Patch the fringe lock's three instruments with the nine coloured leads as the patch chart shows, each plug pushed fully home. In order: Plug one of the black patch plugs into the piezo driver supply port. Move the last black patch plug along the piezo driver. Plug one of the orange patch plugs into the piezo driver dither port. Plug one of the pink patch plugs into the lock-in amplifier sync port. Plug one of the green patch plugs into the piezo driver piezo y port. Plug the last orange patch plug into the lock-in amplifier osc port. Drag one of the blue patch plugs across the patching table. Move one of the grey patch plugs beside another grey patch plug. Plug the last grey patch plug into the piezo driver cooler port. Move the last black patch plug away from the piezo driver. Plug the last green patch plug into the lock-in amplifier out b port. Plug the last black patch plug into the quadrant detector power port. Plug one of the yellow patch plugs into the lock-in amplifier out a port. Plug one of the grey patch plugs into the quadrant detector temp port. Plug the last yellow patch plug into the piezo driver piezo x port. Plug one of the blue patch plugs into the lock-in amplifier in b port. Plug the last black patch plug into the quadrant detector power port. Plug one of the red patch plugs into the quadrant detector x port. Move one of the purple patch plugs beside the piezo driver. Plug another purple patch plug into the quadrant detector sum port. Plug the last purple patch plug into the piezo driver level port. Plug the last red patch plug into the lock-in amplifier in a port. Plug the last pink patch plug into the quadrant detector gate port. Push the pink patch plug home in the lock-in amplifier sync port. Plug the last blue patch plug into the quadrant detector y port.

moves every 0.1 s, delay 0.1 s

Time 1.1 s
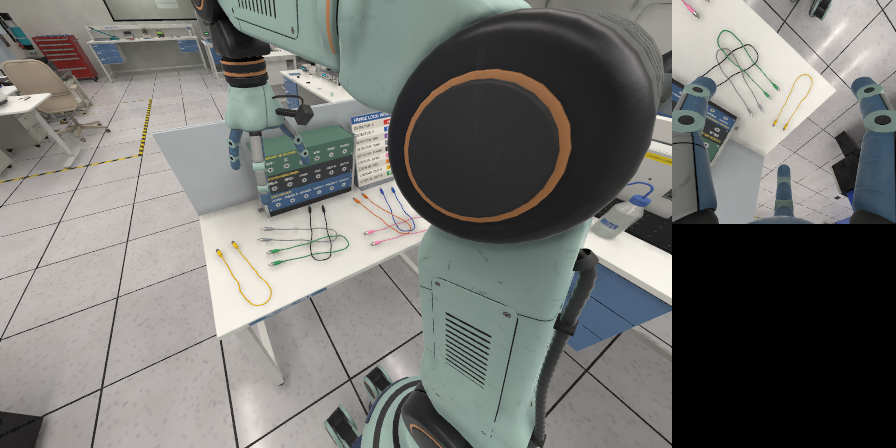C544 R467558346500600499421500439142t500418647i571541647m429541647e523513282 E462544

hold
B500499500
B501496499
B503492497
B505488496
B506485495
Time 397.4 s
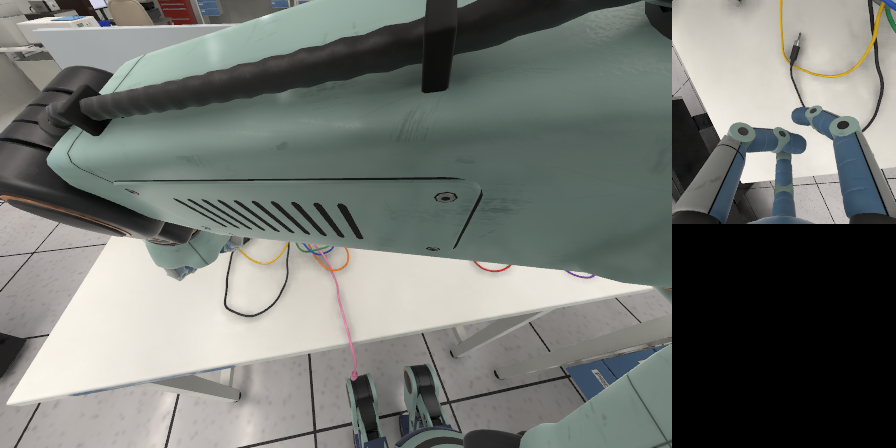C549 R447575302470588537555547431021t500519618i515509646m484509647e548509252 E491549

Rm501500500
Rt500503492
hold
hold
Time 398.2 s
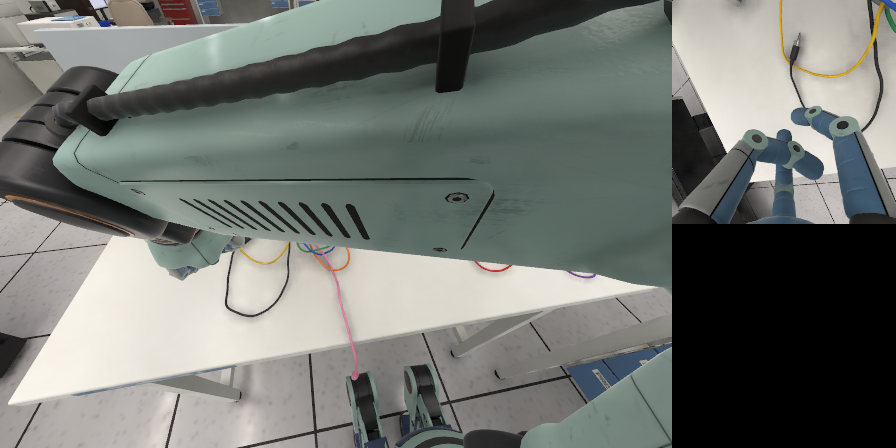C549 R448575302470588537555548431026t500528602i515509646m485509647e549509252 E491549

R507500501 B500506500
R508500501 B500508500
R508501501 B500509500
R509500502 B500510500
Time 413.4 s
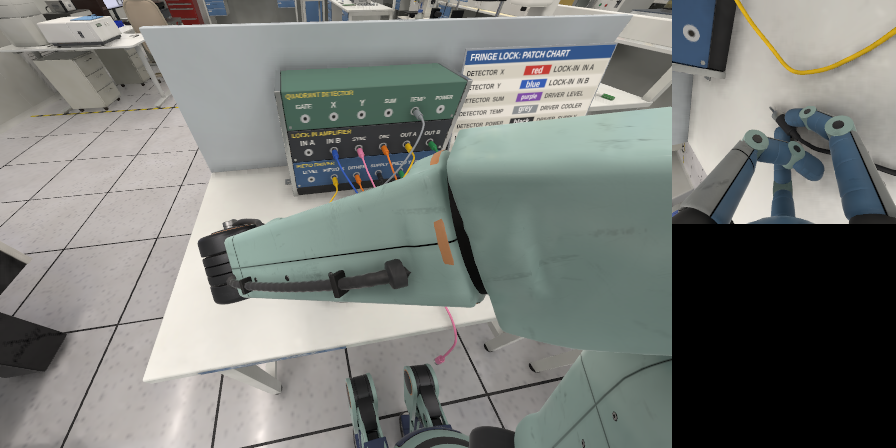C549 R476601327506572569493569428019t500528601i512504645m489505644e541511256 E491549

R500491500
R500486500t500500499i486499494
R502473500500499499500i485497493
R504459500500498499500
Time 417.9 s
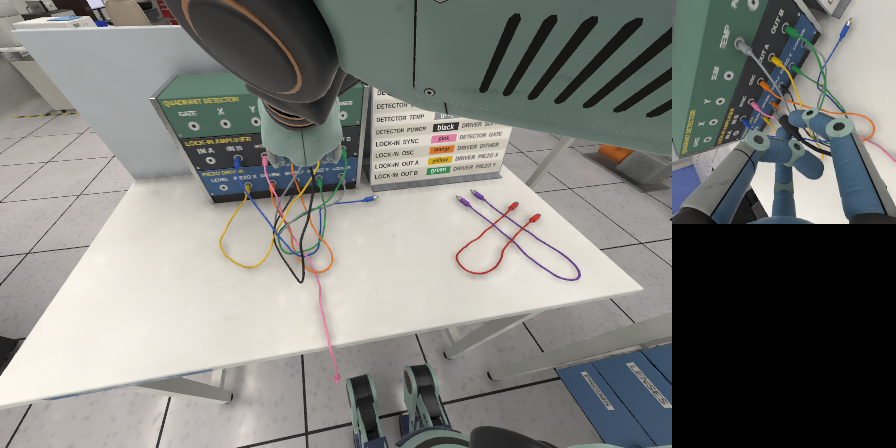C549 R487547329490573568511569428020t500528602i512508646m489506645e568508241 E491549

R528500530
R534501537
R532503541501500501500
R524507542503500501500
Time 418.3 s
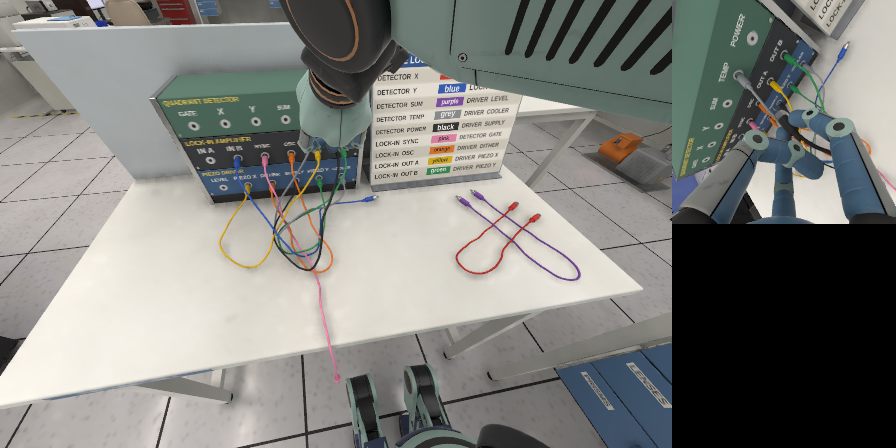C549 R500547343490574566511567427020t500528602i512508646m489506645e563507236 E491549

R513509536
R503508526
R499505514
hold
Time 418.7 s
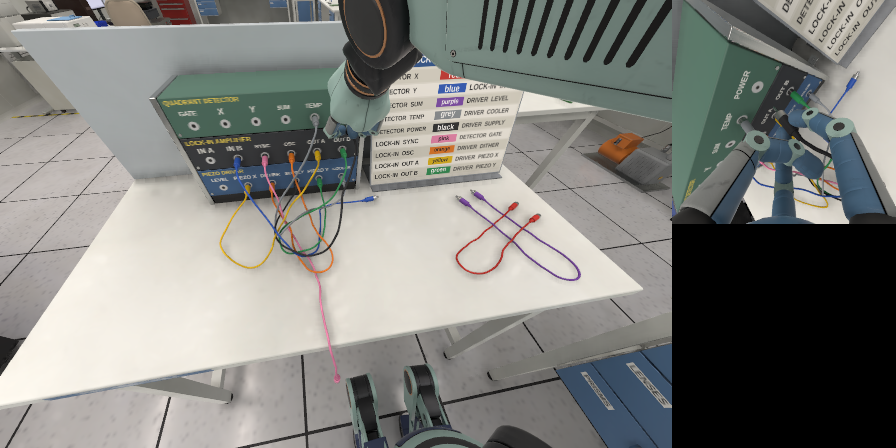C549 R504551356489573568511569428020t500528602i512508646m489506645e557507240 E491549

hold
R500500500
hold
hold
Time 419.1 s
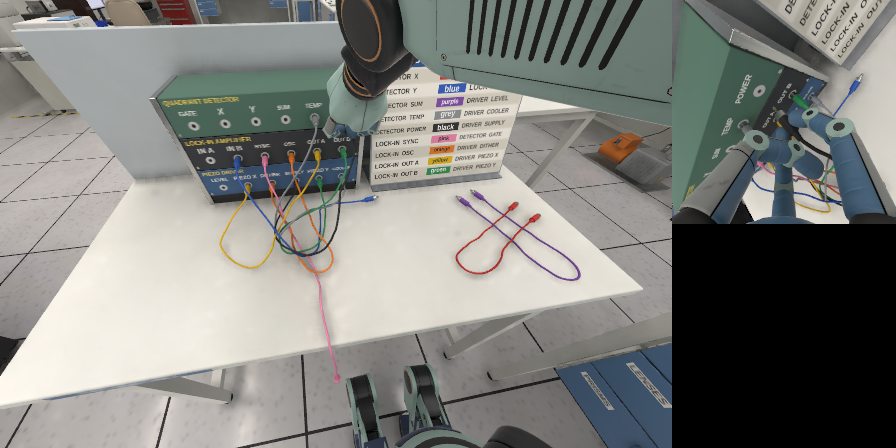C549 R504551357489572568511569428020t500528602i512508646m489506645e557507240 E491549

R501499505505502500500
R501499510508502500500
R500500511507501501500
R499500510505501501500
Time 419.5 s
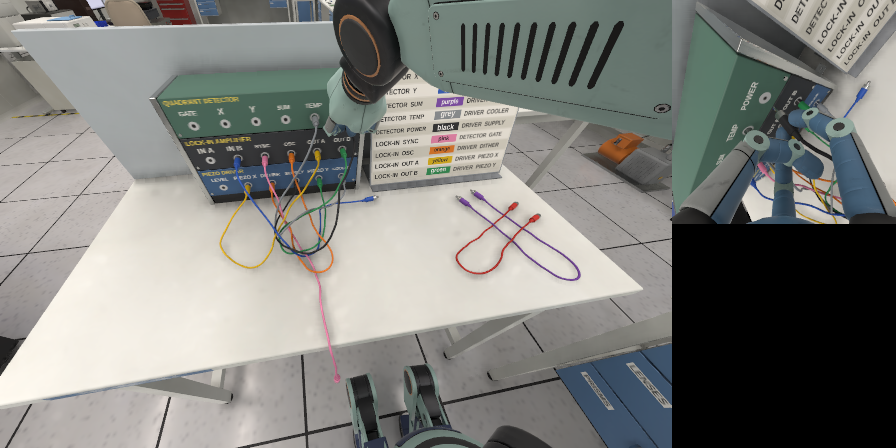C549 R504551360490567574509575434020t500528602i512508646m489506645e557507240 E491549

R499500508
R499500505501500500500
R500500504
R500500504
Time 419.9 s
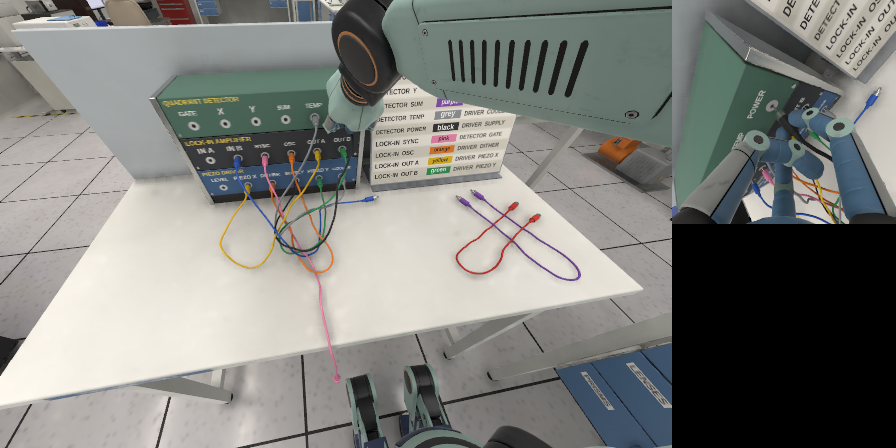C549 R504550363490565576509576436020t500528602i512508646m489506645e556507241 E491549

R499500506
R498500508
R499500506
hold
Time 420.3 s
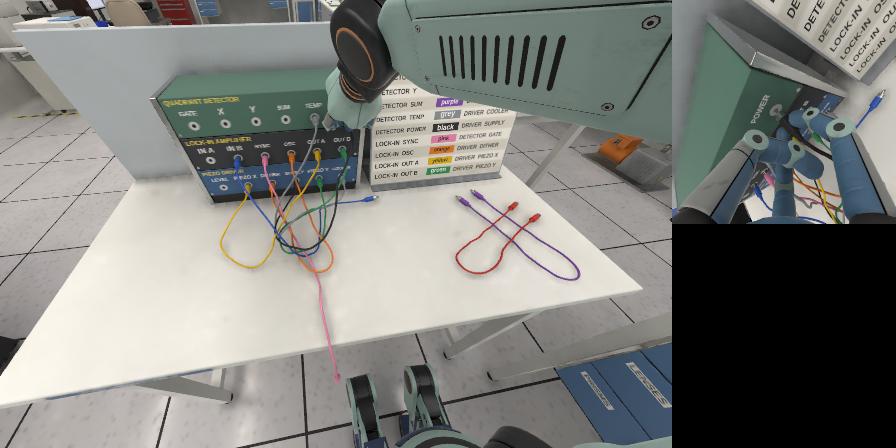C549 R504550366490565576509576436021t500528602i512508646m489507645e554507243 E491549

hold
hold
Rt500500498i492494498m510494497
Ri485490490m515490490
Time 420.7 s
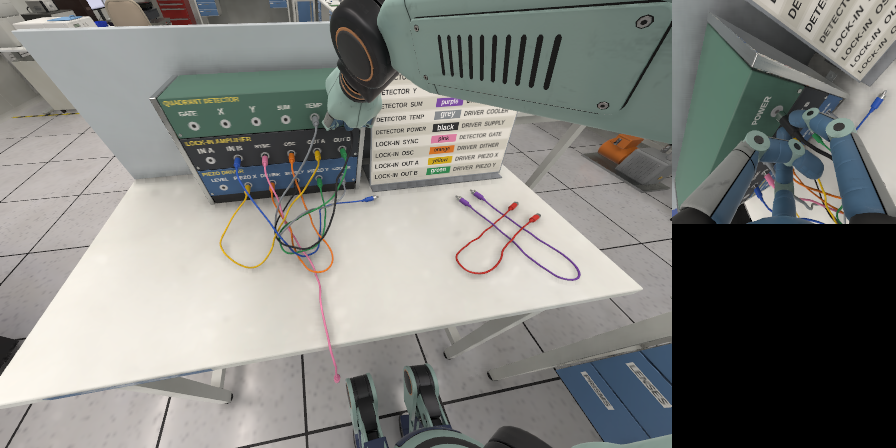C549 R504550366490565576509576436021t500528602i512508646m489507645e554507243 E491549

hold
Rm515493490
Rt500500501i484494491m515496491
Rt500500502m514497492
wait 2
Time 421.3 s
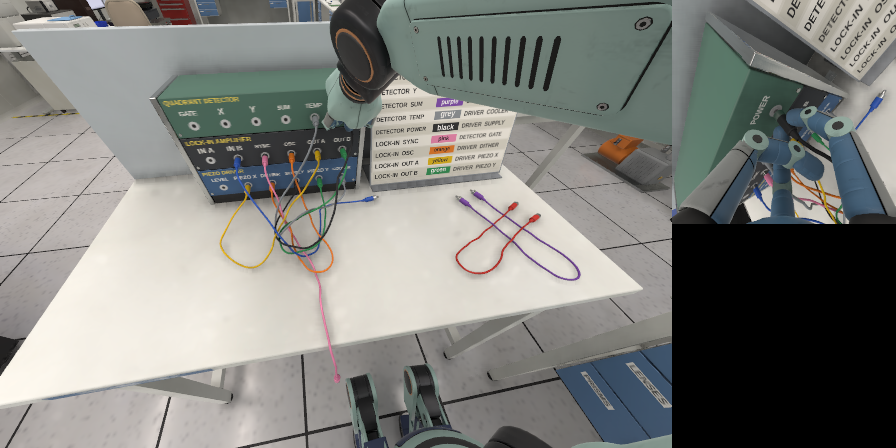C549 R504551365490565575509576436019t500528602i512505645m490503644e554507243 E491549

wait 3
R500500502
hold
R499500505
R499500507
R499500508
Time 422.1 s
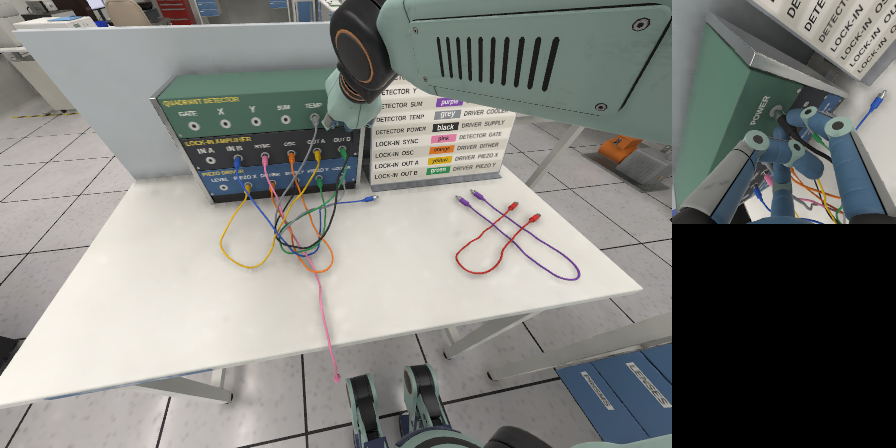C549 R503551366490565575509576436019t500528602i512506645m490503643e554508244 E491549

R499500509
R499501509
R499501508
R499501507
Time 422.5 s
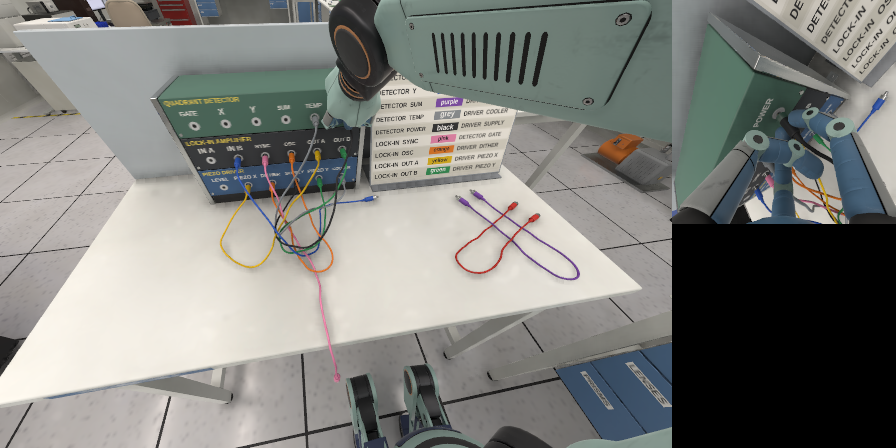C549 R503551367490565575509576436019t500528602i512507646m490505643e553508245 E491549

hold
hold
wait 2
R499502507
hold
